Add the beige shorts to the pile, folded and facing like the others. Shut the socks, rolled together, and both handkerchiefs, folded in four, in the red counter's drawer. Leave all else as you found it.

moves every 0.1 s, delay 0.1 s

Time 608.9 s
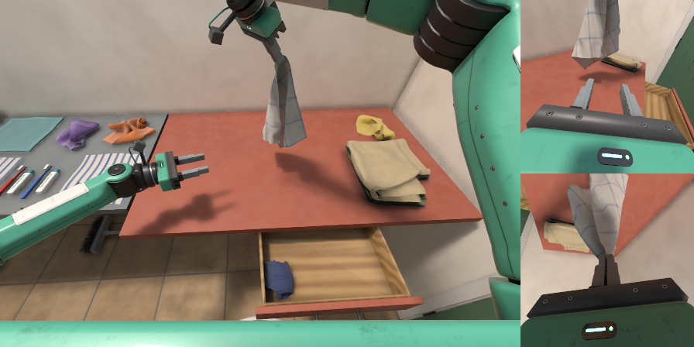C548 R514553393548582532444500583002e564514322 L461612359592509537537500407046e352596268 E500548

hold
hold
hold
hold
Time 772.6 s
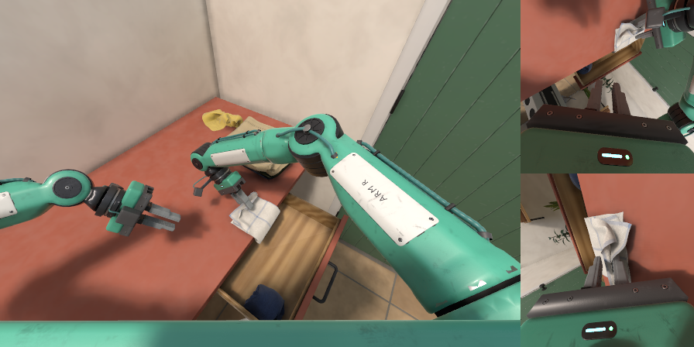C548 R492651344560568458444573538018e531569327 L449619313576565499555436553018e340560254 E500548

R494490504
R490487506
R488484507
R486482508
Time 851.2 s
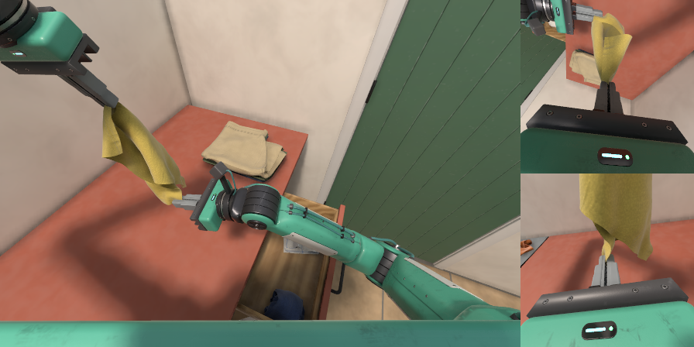C548 R451604321408529525527500596002e581637292 L437548332517592535403509524002e351525271 E500548

R521484496496501485500 L489506506498498496500
R519484497496501485500 L490507506497498496500
R518483496496501485500e490473528 L492508505497498496500
R518481496495502484500 L493509505498498496500
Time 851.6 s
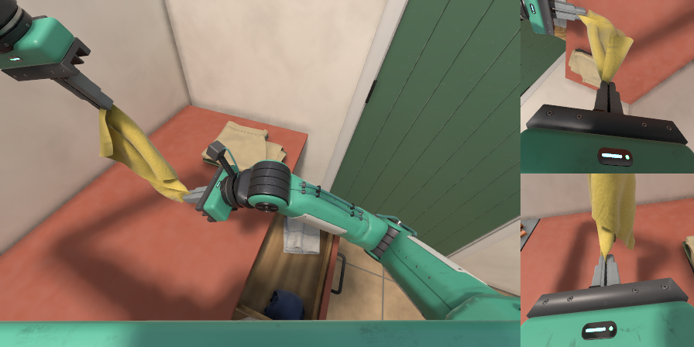C548 R460598319417551524528500596002e580627304 L432551335522592532403516520002e348530269 E500548

R517481497495502484500 L493510505498498496500
R515480497496501485500 L494510504497498496500e497506496
R514480498496501485500 L495511503497498496500e497505495
R514480498495501485500 L497511503498498496500
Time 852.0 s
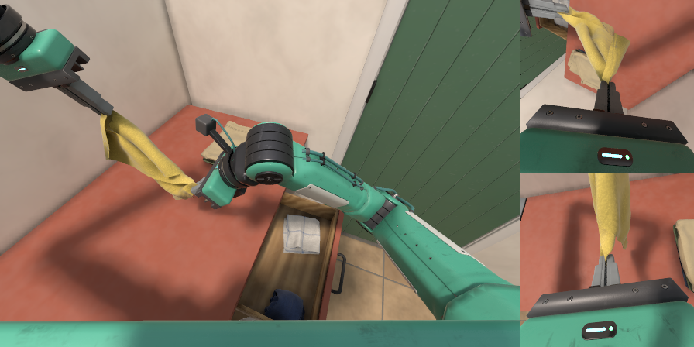C548 R467590318432570522530500595002e575613316 L429556337527592529404523516002e346534267 E500548

R514479499495502485500e489456523 L497511503498499496500
R513479499495502485500e497446524 L497512503497499496500
R512479499495501485500e499444521 L498512502497498496500
R511479499495501485500e499446517 L499512502497498496500
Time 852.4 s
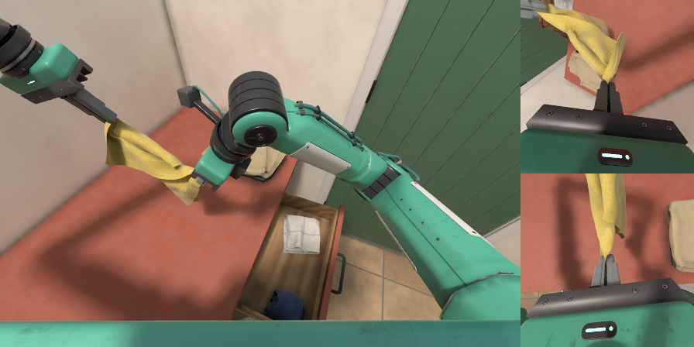C548 R472582318450585517533500595002e571594326 L427562339532591526405529513002e345537265 E500548

R510478499495502485500e496446513 L500512502497498496500
R509478500495502485500e497447510 L501512501497498496500
R508478501495501486500e495448506 L502512501497498496500
R507478501494501486500e494450503 L503513500497499496500e500505501
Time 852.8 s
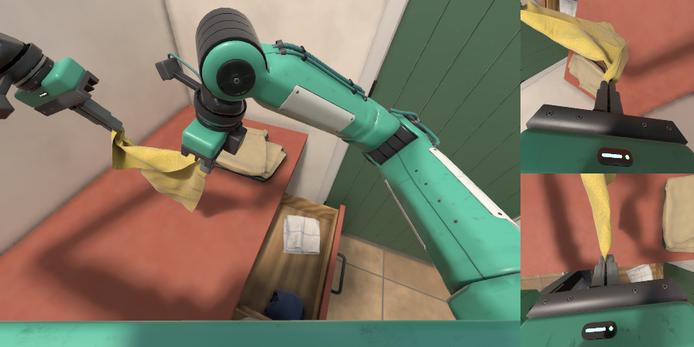C548 R476573318471595511535500594002e570570332 L427568340536590523407535509002e344540264 E500548

R506477501494502486500e491450500 L505513500498499497500
R505477502495502486500e491453498 L506513499498498496500
R504478502495501486500e488453495 L507513499497498496500
R502479502495501486500e486456493 L508512499497499496500
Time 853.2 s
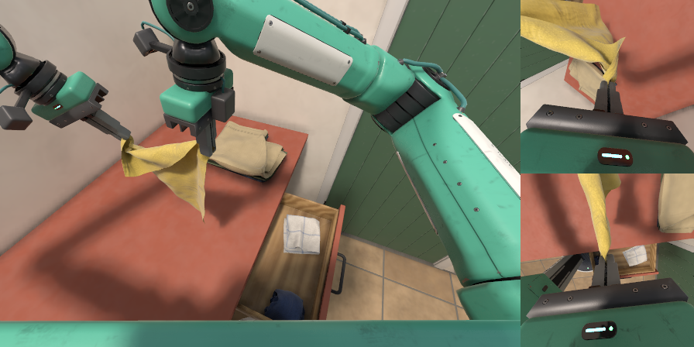C548 R478564319492600503537500593002e567548332 L429574341541589520409541505002e344542264 E500548

R501479503495502486500e483458491 L509512498497499496500
R501482503495502488500e485465491 L508510498497499497500
R500485502496501490500e487468490 L508508498498499497500
R501489502497500492500e489477492 L507505498499499498500
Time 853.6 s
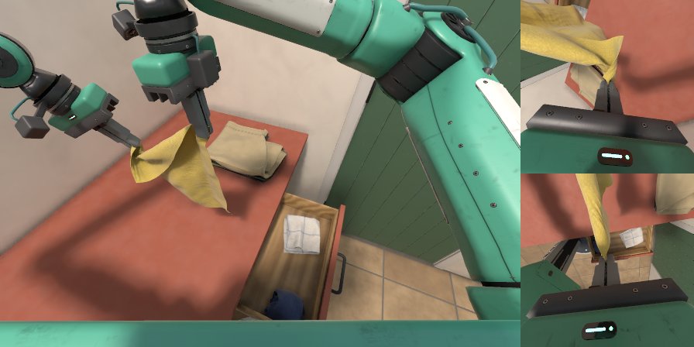C548 R478555321512599495539500592002e561530329 L432579341545588516411545502002e344543265 E500548

R501492501498500495500e491484494 L505503498499499499500
R501496500e495491497 L503501498
R501498499500501499500
hold
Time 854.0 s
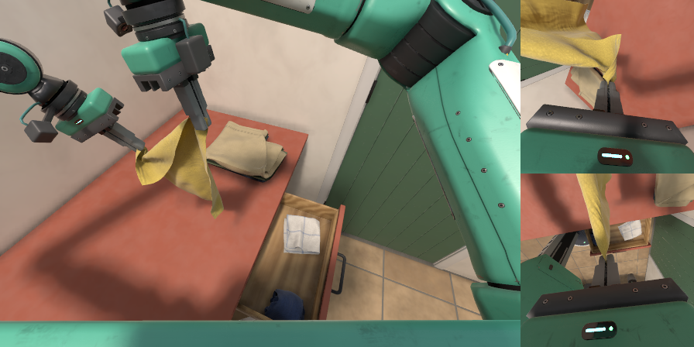C548 R477553322519598492539500592002e558522326 L433581340546587516412547500002e344543265 E500548

hold
hold
hold
hold
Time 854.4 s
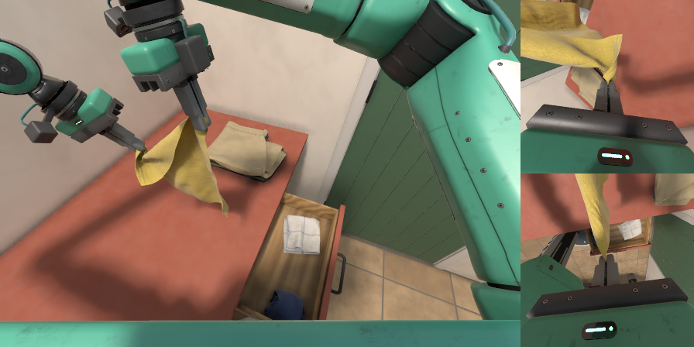C548 R477553322519598492539500592002e557522326 L433581340546587516412547500002e344543265 E500548

hold
hold
hold
hold
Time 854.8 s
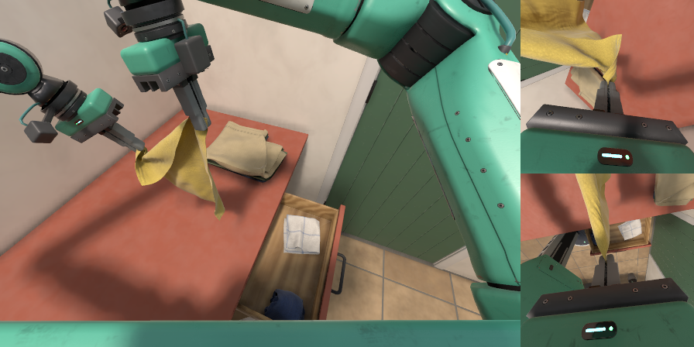C548 R477553322519598492539500592002e557522326 L433581340546587516412547500002e344543265 E500548

hold
hold
hold
hold
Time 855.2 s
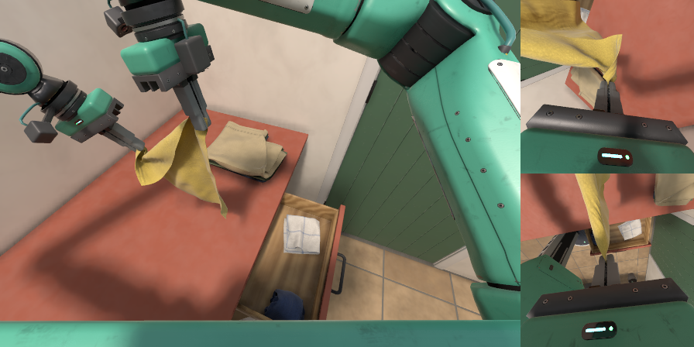C548 R477553322519598492539500592002e557522326 L433581340546587516412547500002e344543265 E500548

hold
hold
hold
hold
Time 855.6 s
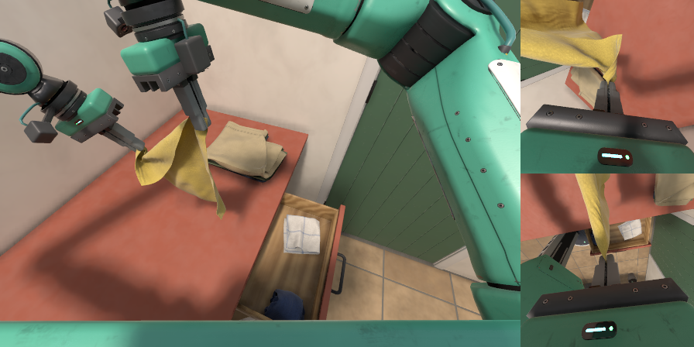C548 R477553322519598492539500592002e557522326 L433581340546587516412547500002e344543265 E500548

hold
hold
hold
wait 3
L503503498499500498500
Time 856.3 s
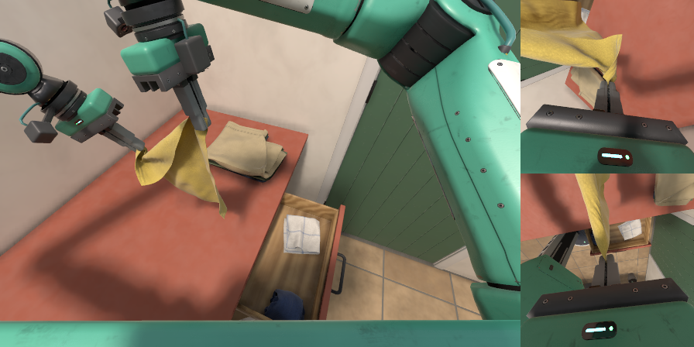C548 R477553322519598492539500592002e557522326 L433581340546587516412547500002e344543265 E500548

L505509497499500497500
L507515495498500495500
L510519493498500494500
L513523492497500493500
